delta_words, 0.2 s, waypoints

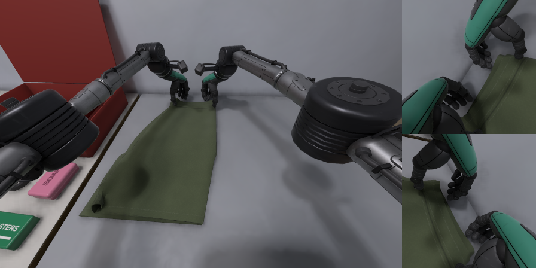R 39 353 550, 4 100 -6, -47 8 88, 50, tips 15 14 124, 21 79 126, 4 79 126, -13 80 121, -28 82 109. L -89 347 551, -4 100 -7, -51 -8 -86, 50, tips 15 -14 124, 21 -79 125, 4 -80 125, -13 -80 122, -28 -82 109. Base. Head 0 27. Camera 381, 0 71 70, 100 0 0

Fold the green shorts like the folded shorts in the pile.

R down 4 near 1 tipaway 0 open 1t500500500i500500500m500500500r500500500l500500500 L down 4 near 1 open 1t500500500i500500500m500500500r500500500l500501500 B500500500
